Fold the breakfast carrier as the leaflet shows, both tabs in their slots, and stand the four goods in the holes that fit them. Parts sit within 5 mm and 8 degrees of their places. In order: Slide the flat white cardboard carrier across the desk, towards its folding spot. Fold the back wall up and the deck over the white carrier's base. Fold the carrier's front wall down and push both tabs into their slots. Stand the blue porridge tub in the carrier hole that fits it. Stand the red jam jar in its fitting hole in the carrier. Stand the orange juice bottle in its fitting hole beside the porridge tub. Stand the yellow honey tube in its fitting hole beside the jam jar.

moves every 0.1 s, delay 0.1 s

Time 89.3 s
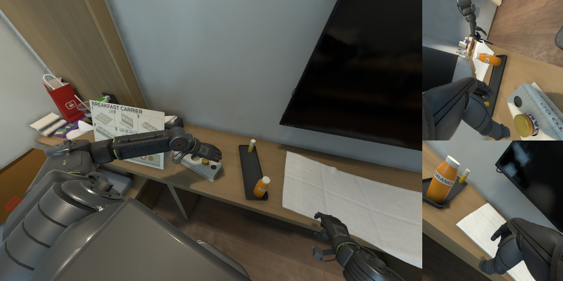C548 R595650276507598519535480591028t512512605i512567606m505537562r492534555l482533550e619582186 L500638342517589543408499539065t513500605i518422606m503422605r489422602l477421590e404588305

L539477485500529499500
L546474480500523499500
L551475475499516499500
L553479470
L553484466500501500500
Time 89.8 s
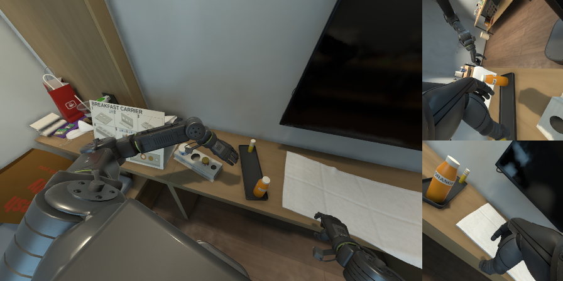C548 R595650276507598519535480591028t512512605i512567606m505537562r492534555l482533550e619582186 L519629335532589534427500568065t513500605i518422606m503422605r489422602l477421590e418594313

L553490463500497500500
L552494461500494499500
L551499460500492499500
L548502460500491499500
L542504464500491499500
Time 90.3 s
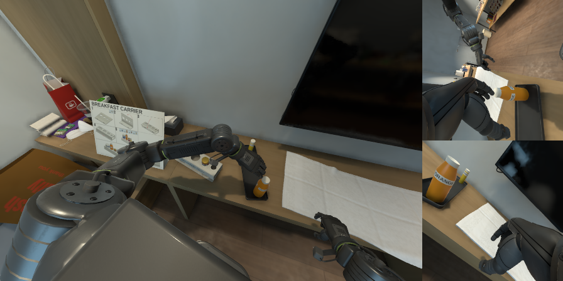C548 R595650276507598519535480591028t512512605i512567606m505537562r492534555l482533550e619582186 L541626319529589536423500564065t513500605i518422606m503422605r489422602l477421590e438603318

L533504470500492499500
L521503480
L510502488
hold
L500500498
